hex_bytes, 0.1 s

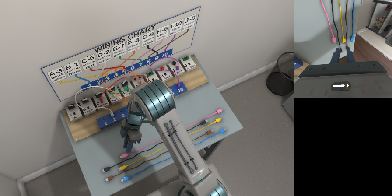R -76 1258 358, -21 82 -54, 40 -43 -81, 22. Base. Camera 1358, 1 90 43, 100 -1 0

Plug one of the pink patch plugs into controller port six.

8217E18708B66D776CCD6800800800
